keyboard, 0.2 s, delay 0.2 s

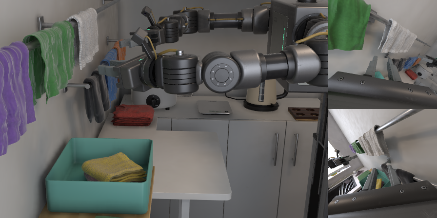R -110 223 1387, -62 9 -78, -77 13 62, 31. L -123 217 1008, -77 8 64, 62 -16 77, 28. Base. Camera 645, 0 30 95, 100 -1 0

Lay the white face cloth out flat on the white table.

R> a6 r4 s7 e1 j2 L> a3 r2 k1 j2
